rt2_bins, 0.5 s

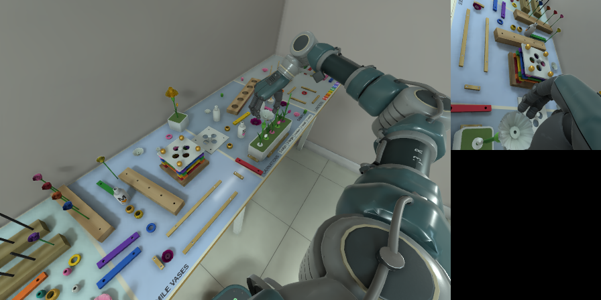R 477 -461 226, 5 -1 -100, 24 97 0, 51, tips 16 5 125, 24 72 125, 6 71 126, -10 42 59, -21 41 53. Base. Head -34 49. Camera 117 -51 632, 54 -37 -75, -56 -83 0

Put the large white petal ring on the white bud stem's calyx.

0 128 128 123 128 128 128 159 128 128 128 128 128 128 128 128 128 128 128 128 128 128 128 128 128 128 128 128
